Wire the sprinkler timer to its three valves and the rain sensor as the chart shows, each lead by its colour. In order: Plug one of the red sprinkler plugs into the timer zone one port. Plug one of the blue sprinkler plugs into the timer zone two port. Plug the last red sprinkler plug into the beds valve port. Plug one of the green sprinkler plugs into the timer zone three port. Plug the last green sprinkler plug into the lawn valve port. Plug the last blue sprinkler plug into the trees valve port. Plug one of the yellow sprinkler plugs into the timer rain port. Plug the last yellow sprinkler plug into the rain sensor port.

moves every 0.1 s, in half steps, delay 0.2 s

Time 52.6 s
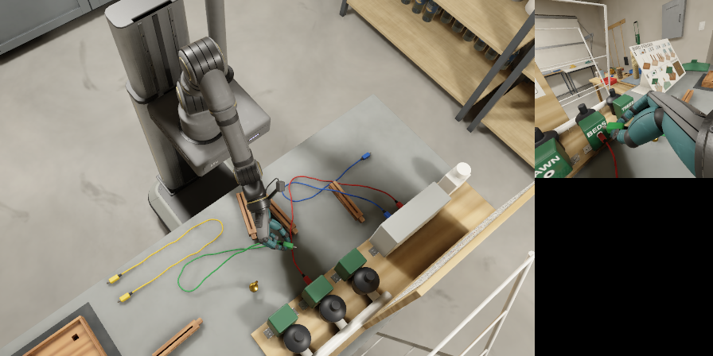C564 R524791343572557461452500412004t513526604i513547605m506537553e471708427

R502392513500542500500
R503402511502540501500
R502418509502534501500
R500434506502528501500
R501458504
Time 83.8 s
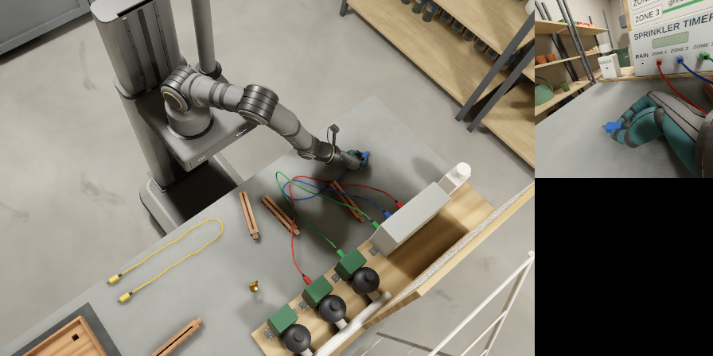C564 R594834431566554552562500422003t513527604i513548605m505536559e504745418

R500494500500502500500
R501468502500510500500
R505436505500522500500t502513496m500500498
R499400504500532500500
R488380499500536500500
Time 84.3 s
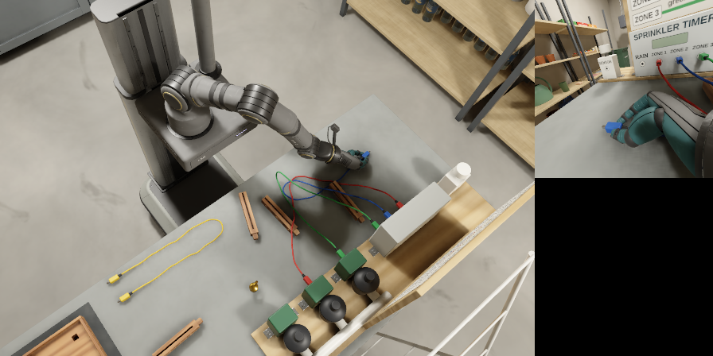C564 R594831431567554550560500420003t512527604i513548605m505537555e504741421

R470372487500534500500m500501499
R458372480500532500500
R449378469500530500500
R443386459500530500500
R435402444500532500500
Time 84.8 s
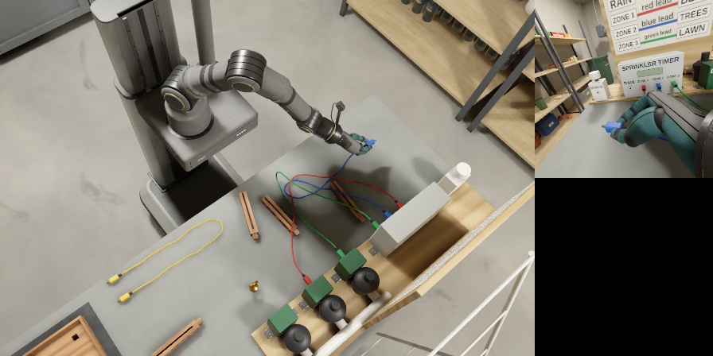C564 R590806429578554532538500408003t513527604i513548605m506538553e491720433

R427418427500534500500
R421440413500534500500
R418456402500534500500
R418474395499532502500
R418484393499532502500
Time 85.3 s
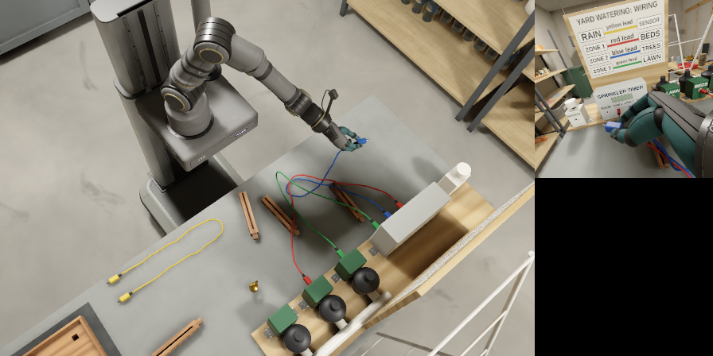C564 R575788415583554513516500401003t513527604i513548605m506538553e474709440

R419496392499530502500
R421502392500530500500
R421508390500530500500
R421510390500530500500
R423512391500530500500
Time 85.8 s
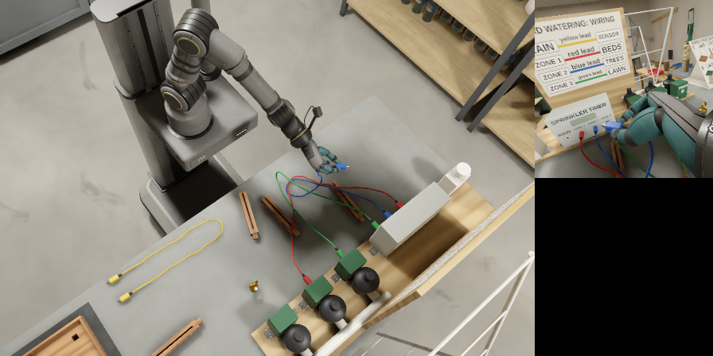C564 R557785392584554494493500400003t513527604i513548605m506538553e467707441

R422514393500528500500
R422516393500528500500
R422518393500528500500
R422522395500530500500
R422526395500530500500
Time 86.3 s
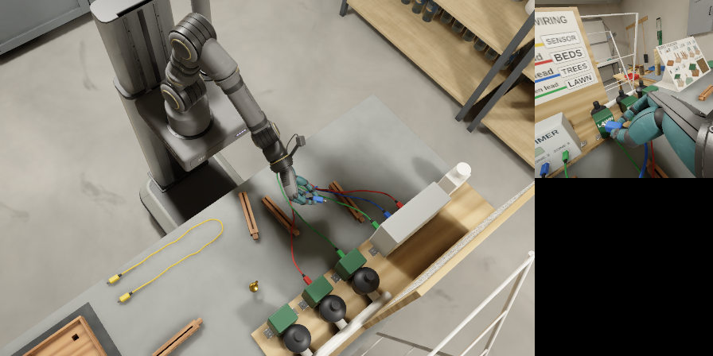C564 R540788368581554477472500404003t513527604i513548605m506538553e466708436

R421532396500530500500
R423538399500528500500
R423546405500528500500
R424556410499528502500
R425568414499530502500
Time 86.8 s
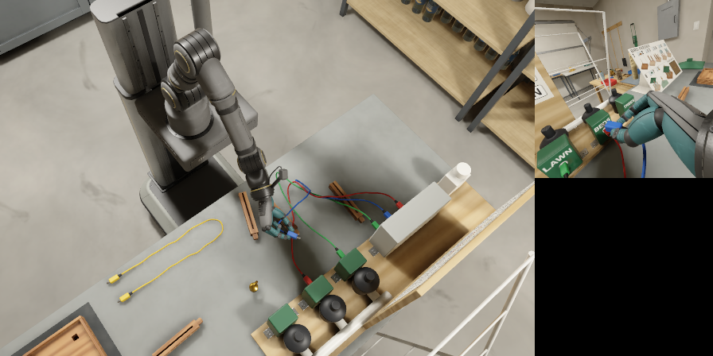C564 R523795345574554460452500412003t513527604i513548605m506538553e470712426

R429576420500530500500
R443578423500530500500
R461574426500530500500
R489566430500530500500
R516556438500530500500
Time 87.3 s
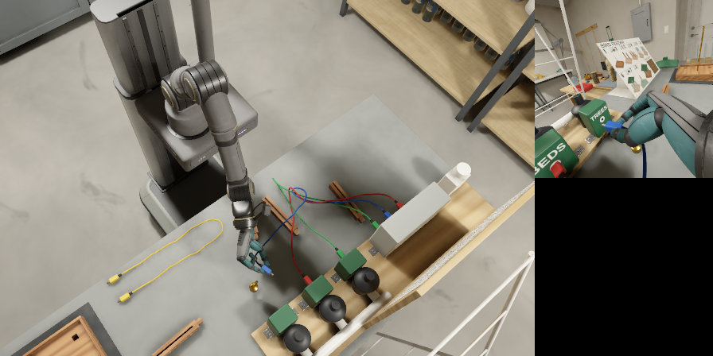C564 R508810327563554445434501425003t514527604i513548605m506538553e477723411

R529542450500526500500
R529530465500520500500
R518516480500512500500
R511508491t499513496m500500499
hold
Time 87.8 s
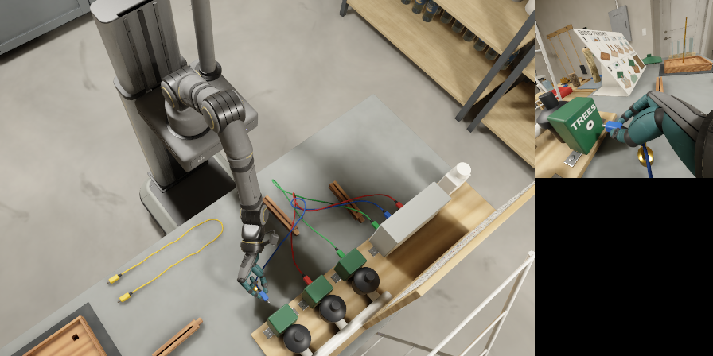C564 R510821315552555434421501439003t514527604i513548605m506538553e485735404

hold
hold
hold
R505502489
R510504478
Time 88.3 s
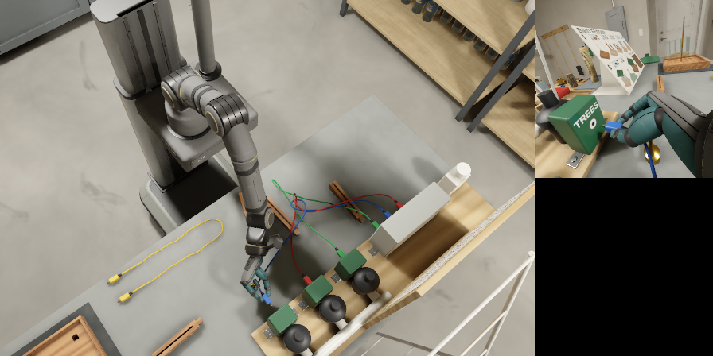C564 R511821314551555433420501440004t513527604i513548605m506538552e486736404

R514504473
R513504477
R511502482
R508500488
R507496490
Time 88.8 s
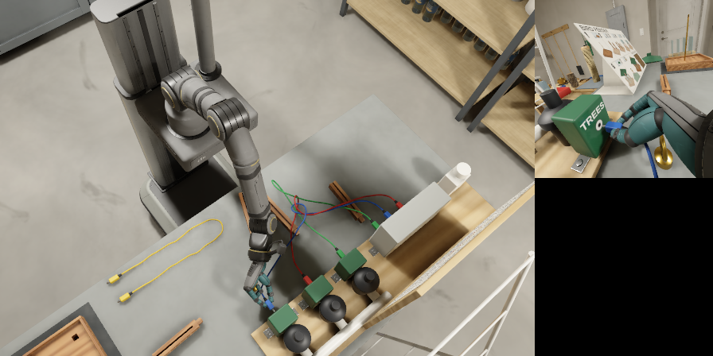C564 R514822310551555433420501440004t513527604i513548605m506538552e487739403

R506494493
R506496493
hold
hold
Rt503513496
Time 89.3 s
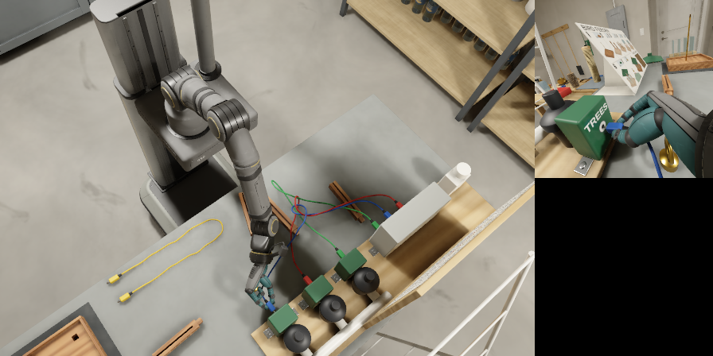C564 R514821309550555433420501440003t511527604i513548605m506538552e487739402

hold
hold
hold
Rt504513496
hold
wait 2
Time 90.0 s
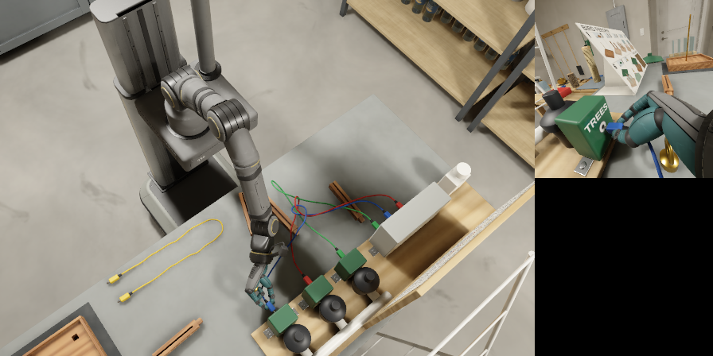C564 R514821309550555433420501440003t511527604i513548605m506538552e487739402

R501500502
R496500507
hold
hold
R501498498
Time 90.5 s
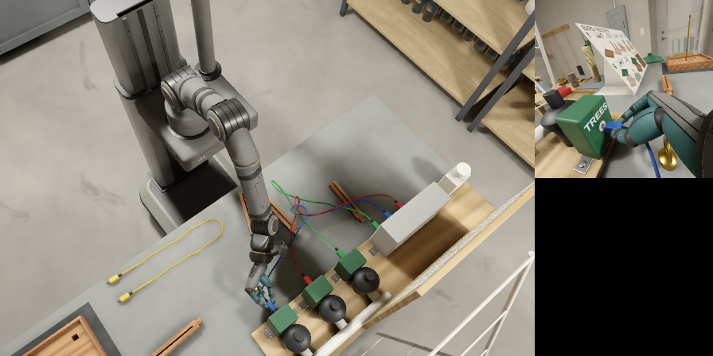C564 R514822310551555433420501440004t513527604i513548605m506538552e487739403

R504498495
R504498493
R504498493
hold
hold
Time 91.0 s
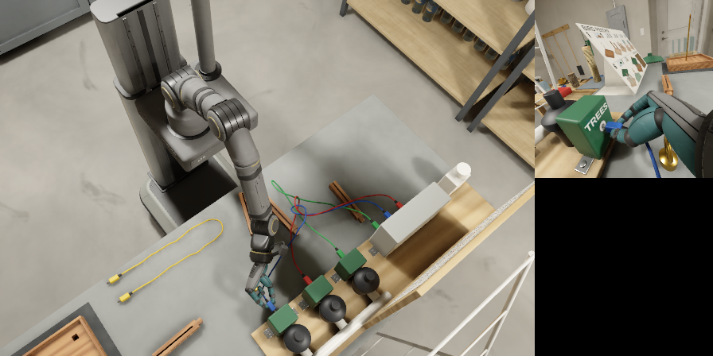C564 R514821309551555433420501440003t513527604i513548605m506538552e487739403

hold
R506500493499506502500t503520492i503482492m500500501
R511500491499510502500t503523490i504479490
R516500488500514500500t503524490i503477489
R520502489500512500500t505523491i502476488
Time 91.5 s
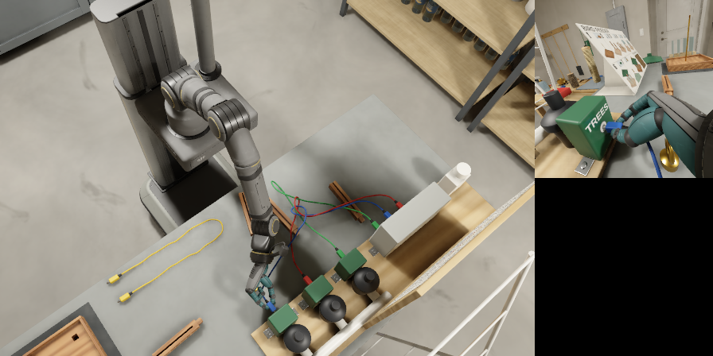C564 R514821308548555432418500442002t512528604i516548606m506538553e488740403

R520502489500512500500i503477489m500500499
R520502489500510500500
R518502488
hold
Rt508522491
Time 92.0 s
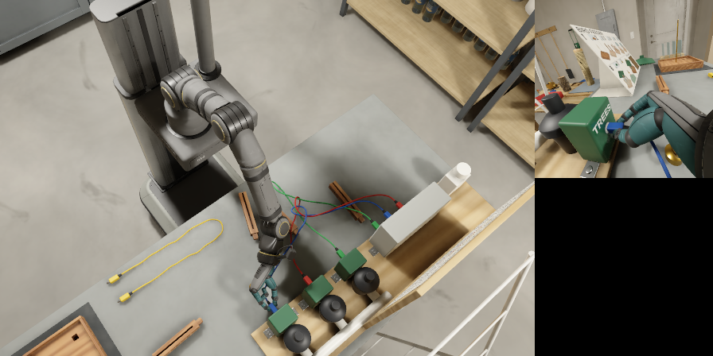C564 R516821307542555428414500450002t510529604i513549605m506538552e490743402

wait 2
R505502495
R500500500
R495500503
R493500504
R493498504
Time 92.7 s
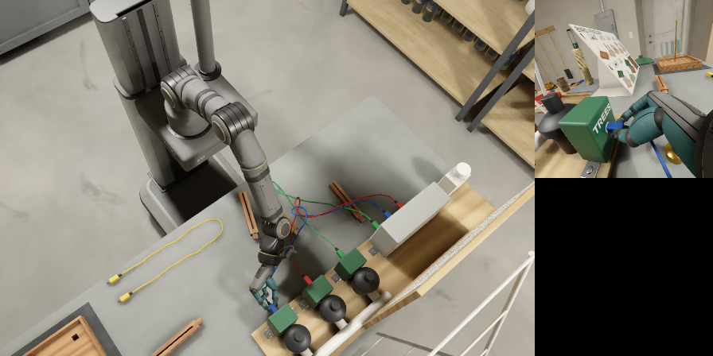C564 R516821308542555428414500450002t511529604i514549606m506538552e490742403

R495498503
hold
hold
R498498499t503512496i502488495
R499498498t499500500i500499500
Rt500499500i500501500
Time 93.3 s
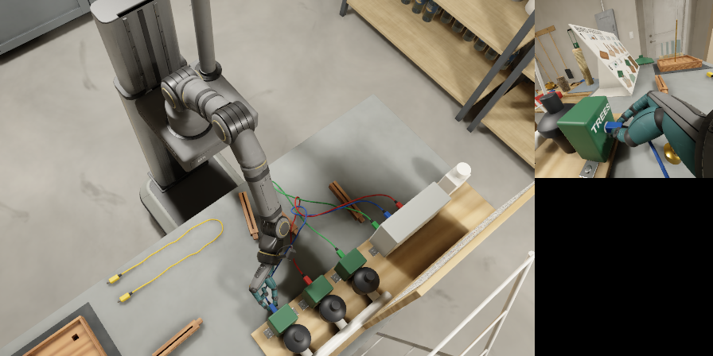C564 R516821308543555428414500449003t513528604i514548606m506538552e489742403

R498494501500502500500t500499500i499502500
R487476515500512500500t501499500i500502500
R472456534500522500500t501498500i500503500
R447444547500534500500t501493500i500509500m500499504
R424448553500540500500t500492500i499510500m500499503
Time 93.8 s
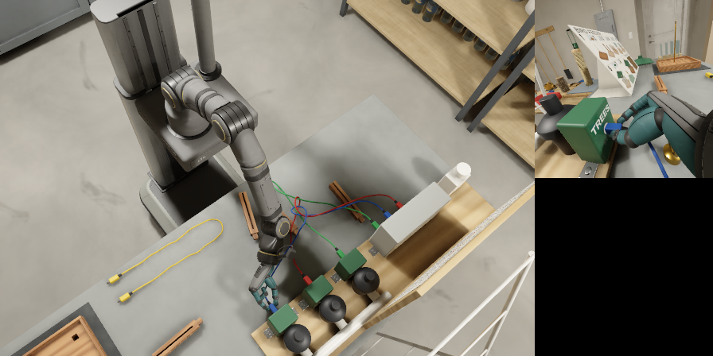C564 R515819309540555426412500452007t513525605i513551606m506538552e489739404

R403462547500544500500t500494500m500499507
R387478540500546500500m500499506
R378490534500546500500m500500505e483476510
R374494533500546500500m500501503
R375496531502546501500
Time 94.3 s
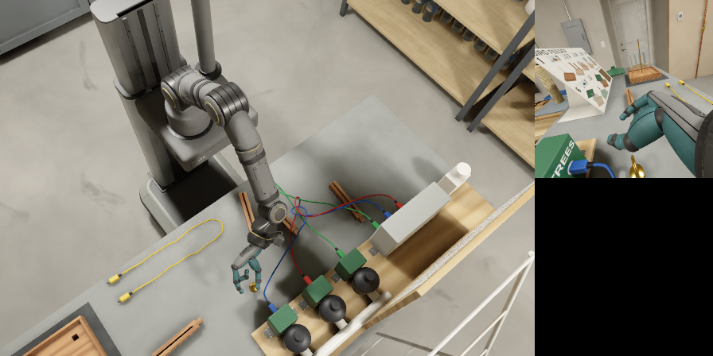C564 R496810319517554418402500480019t513517605i513561606m506536560e484729409

R375498531502546501500
R373502530502546501500
R373506530500544500500
R375508531500544500500
R375510529499544502500
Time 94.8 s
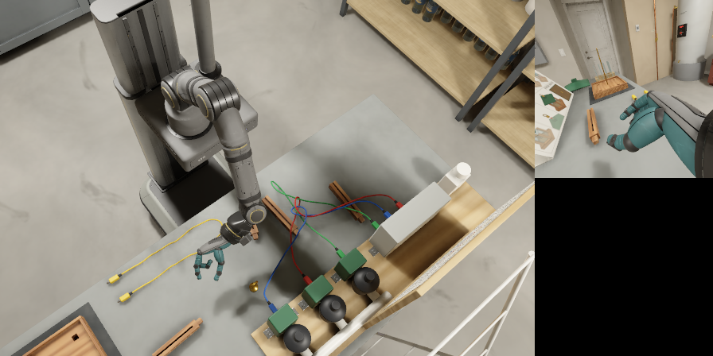C564 R468810326489555417401501514020t513517605i513562606m506537562e479726408

R375512529499544502500
R376516527500544500500
R376518527500544500500
R380520528500544500500
R387526524502544501500
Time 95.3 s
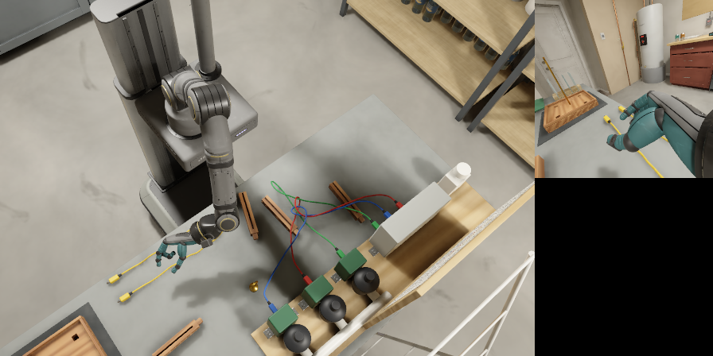C564 R439813333462554425411501545020t513517605i513562606m506537562e474728404

R401532518500544500500
R427542506500540500500
R455548498500534500500
R477546493500526500500
R490538493500520500500
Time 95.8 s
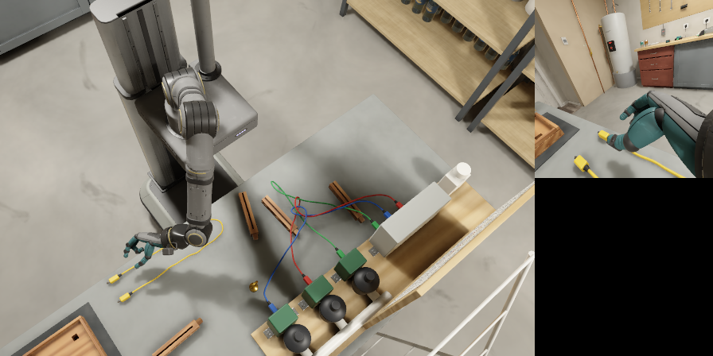C564 R417819338441554441430501571020t513517605i513562606m506537562e468736395

R495524495500512500500
hold
hold
R500500500
hold
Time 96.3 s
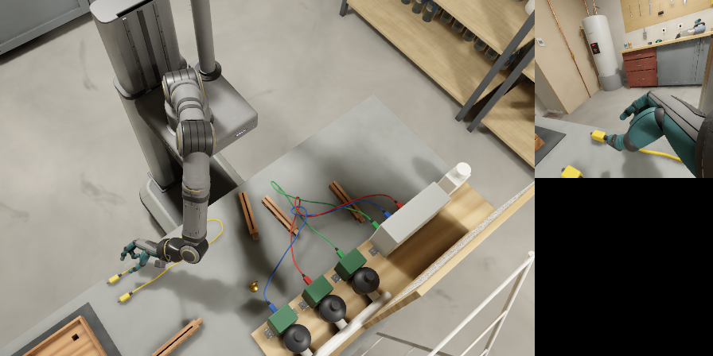C564 R415826337434554448438500579020t513517605i513562606m506537562e467743391

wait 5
R485512485500502500500
R468524472
R460532466500504500500
R463530469t500503500i500495500
R472528475t500506500i500493500
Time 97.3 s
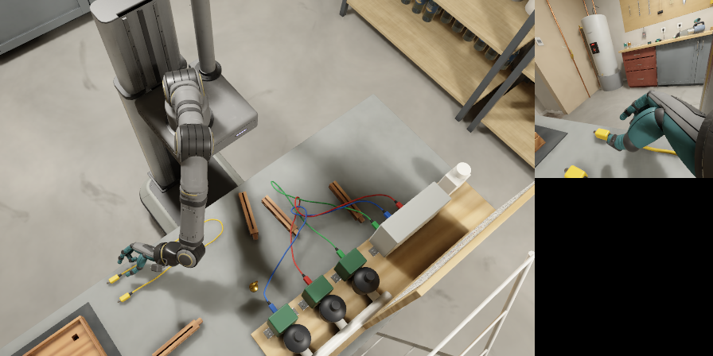C564 R411829333433554449439500580020t513517605i513562606m506537562e465748388

R476526481i500493500
R487518488t500505500i501492500
Rt500504500i501492500
Rt500504500i501492500
R500498500t500505500i501492499
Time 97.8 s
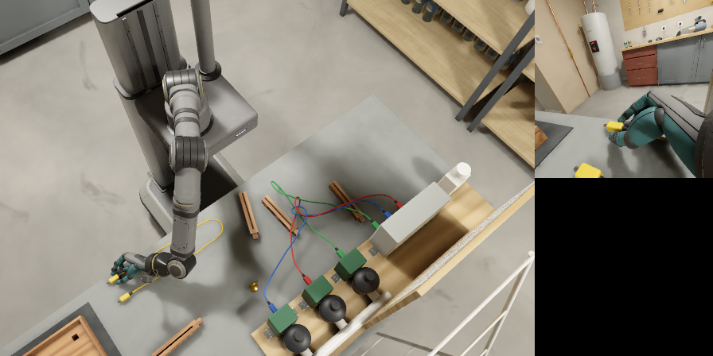C564 R406834329433554449440500580008t513524605i513551606m506537562e462754386

Rt499501500i500496499
Rt500506498i501492497
Rt501512496i502488495m500500497
R500494500500498500500t502516495i503486494
R494470498500490500500
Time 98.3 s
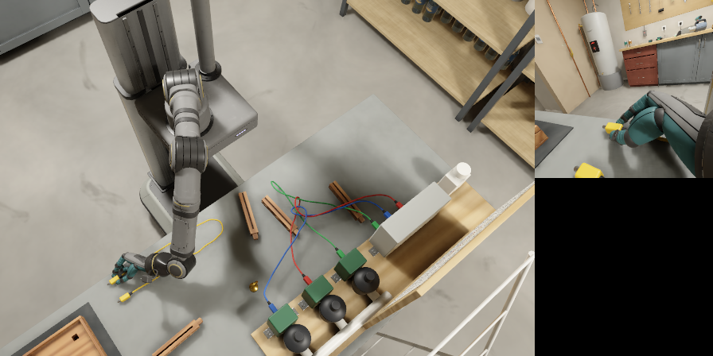C564 R406834329433554449440500580005t513525605i514547606m506537561e462754386

R493440496500478500500m500500497
R504408493500468500500i500486494
R523392494500460500500m500500497
R548390493500458500500
R566396494502460501500i503486495m500500498
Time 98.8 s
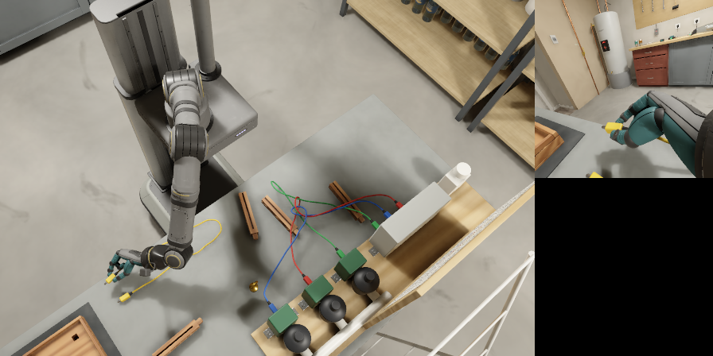C564 R407821328442554439427501569004t512525604i513546605m506537557e464740392

R578402495502462501500
R585402495500462500500t503515495m500500498
R585404495500462500500
R585404493500462500500
R583404494499462502500t503514496i499485494m500501499
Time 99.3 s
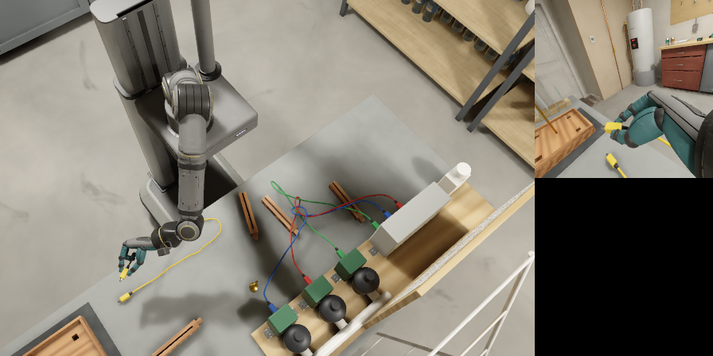C564 R424799327464555425410501544003t513526604i517547606m506537554e466721408

R583404494500462500500
R585404493500462500500
R585404493500462500500
R583404493500460500500
R583402493500460500500
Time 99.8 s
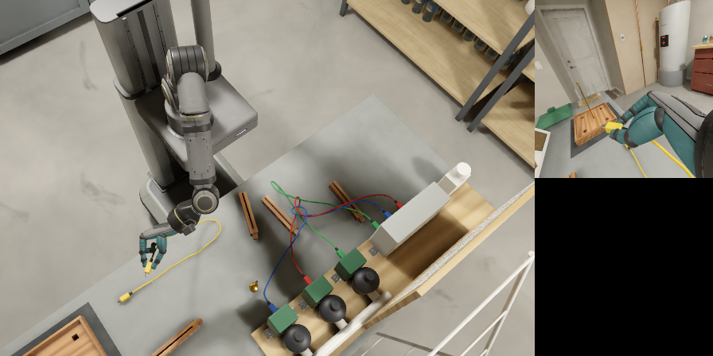C564 R443778325486555417401500517004t514526604i513547606m506538553e463710424

R584404491500460500500
R584404491500462500500
R586404491498462499500
R583404493498462499500
R579408491500462500500
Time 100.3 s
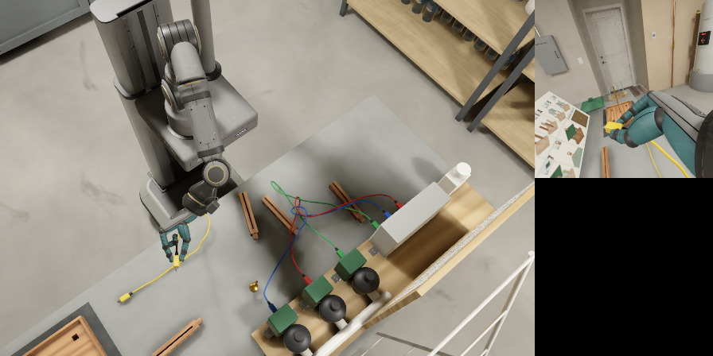C564 R462757323511555417401500487004t514526605i513547606m506538553e458706436

R573414492500466500500
R562428493500470500500
R552442494498476499500
R532464497500484500500
R516482496
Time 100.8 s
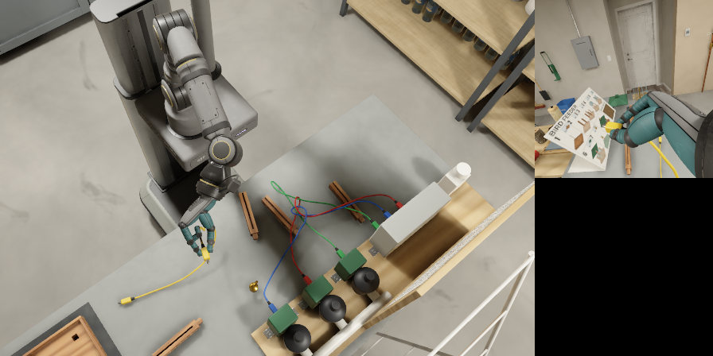C564 R478739322531555422407500463004t514526605i513547606m506538553e456705440

hold
hold
hold
hold
hold
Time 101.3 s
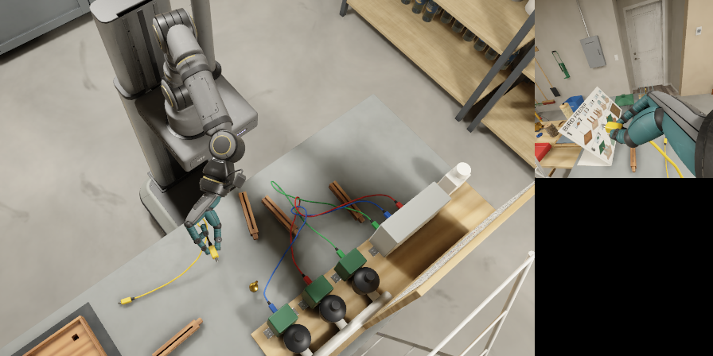C564 R480737322533555423408500460004t514526605i513547606m506538553e456705440

hold
R499502498
hold
hold
hold
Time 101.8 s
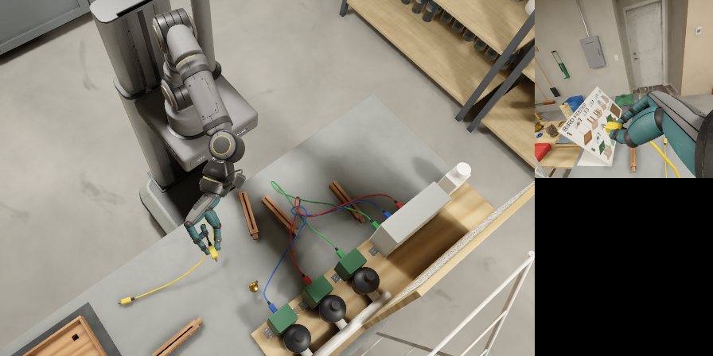C564 R480737322533555423408500460004t514526605i513547606m506538553e456705440

hold
hold
hold
B500501500
B501507500
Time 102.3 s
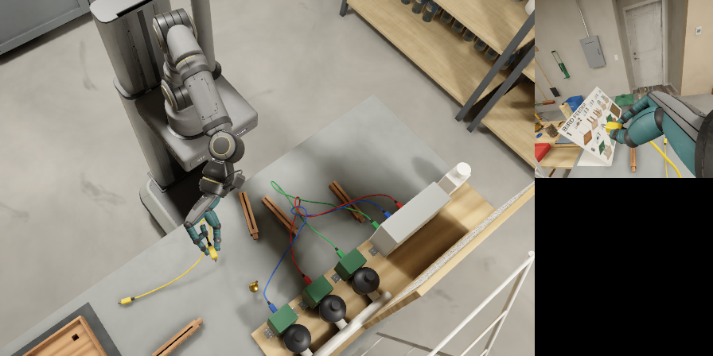C564 R480737322533555423408500460004t514526605i513547606m506538553e456705440

B503518500
B505532500
B506544500
B507555501
B508562501
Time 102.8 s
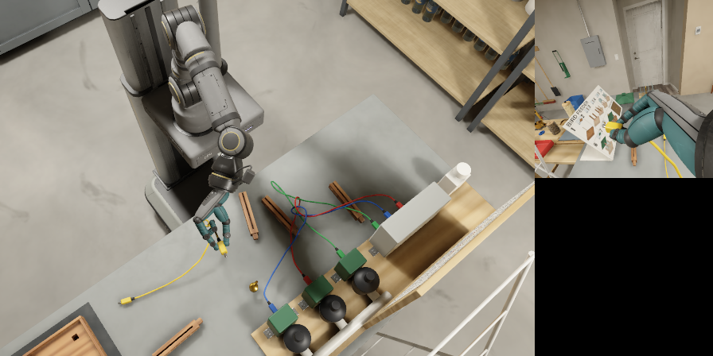C564 R489738327533555423408500460004t514526605i513547606m506538553e465705446

B510567501
B510570500
Rt501514495 B510570500
B509567500
B509560501
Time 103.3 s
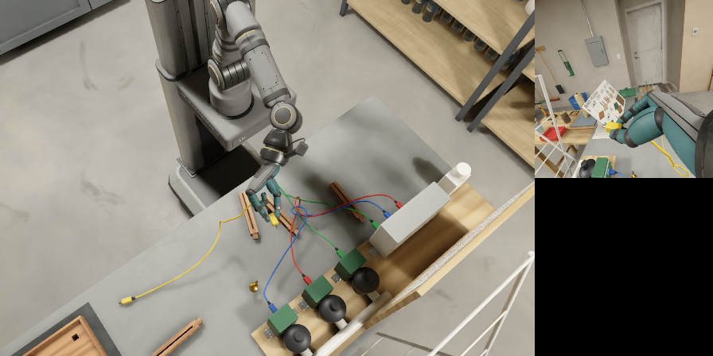C564 R518737344533555423408500460004t514526604i513547606m506538553e494705463

B508552500
B506541500
B504529500
B502516500
hold
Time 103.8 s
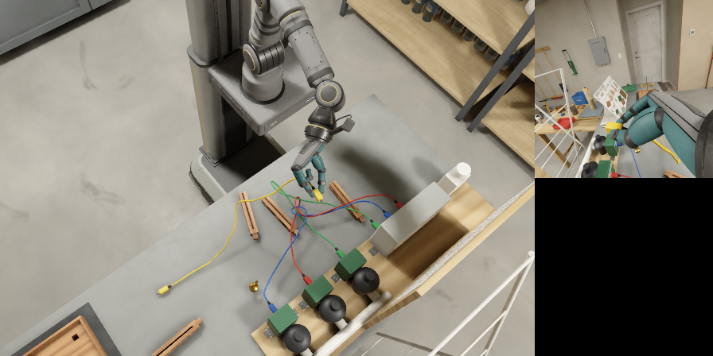C564 R539737357533555423408500460004t513526604i513547606m506538553e514705475

hold
hold
hold
hold
hold
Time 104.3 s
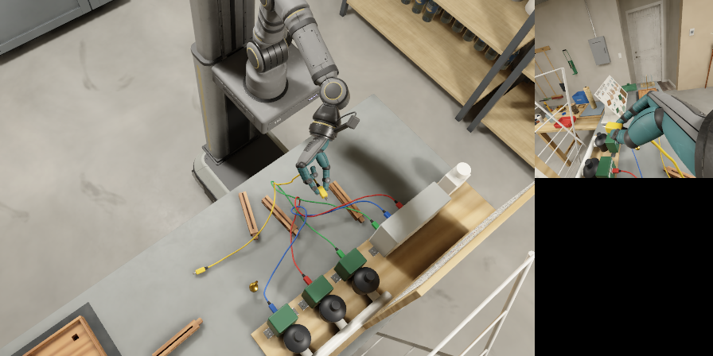C564 R540737358533555423408500460004t513526604i513547606m506538553e516705476

hold
hold
hold
hold
hold
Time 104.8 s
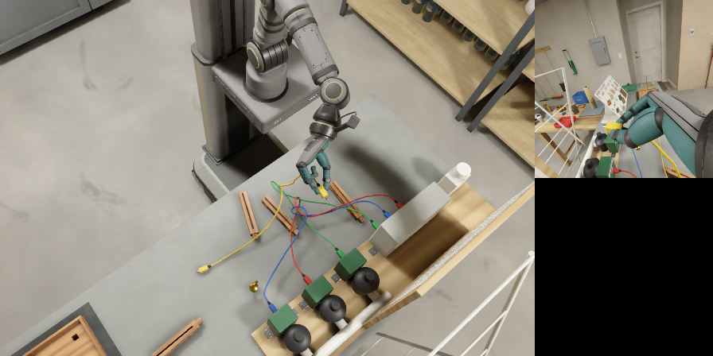C564 R540737358533555423408500460004t513526604i513547606m506538553e516705476

hold
R518520511500498500500
R537540525
R559564542500496500500
R569574551500494500500
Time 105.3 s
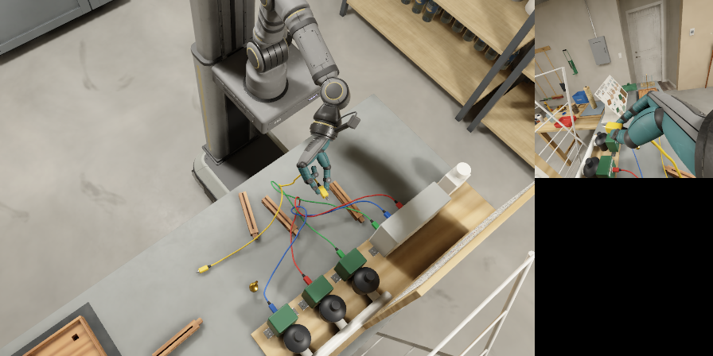C564 R542740359534555423409500459004t513526604i513547606m506538553e516705477

R576582555500492500500
R578584555t500514496
R578584555502494501500
R578586555502494501500
R578584555502492501500
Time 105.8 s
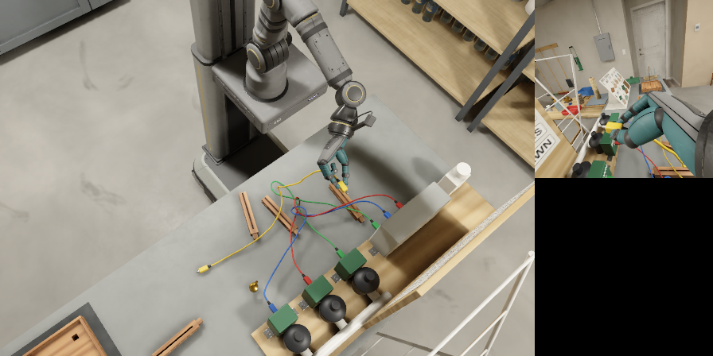C564 R558757371537554425410500456004t513526604i513547606m506538553e519706476

R578586555500492500500
R576584555
R575584557501494498500
R575584557502494499500
R578584555502492501500
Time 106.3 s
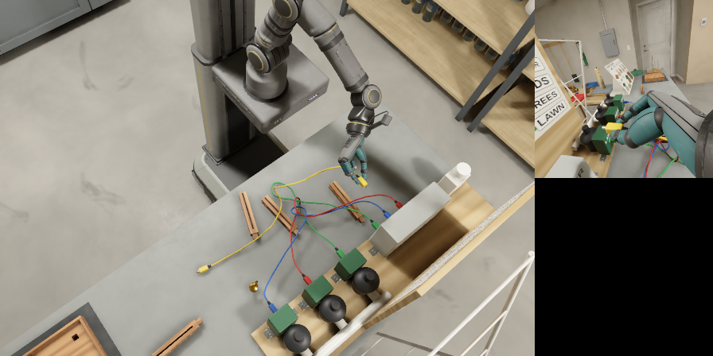C564 R575776383541554426413500451004t512526604i514547606m506538553e528708471

R578584555502492501500t503514496
R578584555500492500500
R575584557
R576584555500494500500
R576584555500494500500
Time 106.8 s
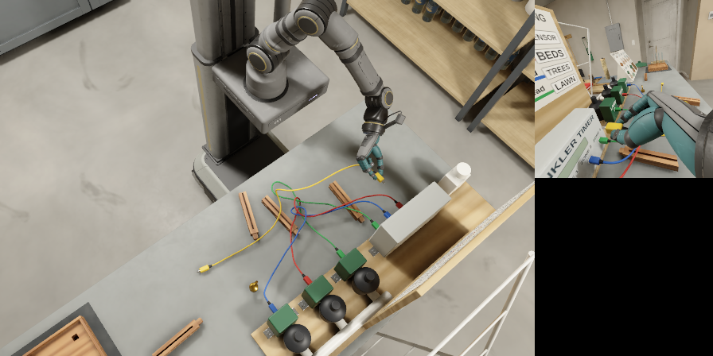C564 R593794396544554429415500447004t512526604i514547606m506538553e542716465

R577584551500492500500
R574580538501492498500
R569574520501492498500
R561564490
R552554471500494500500
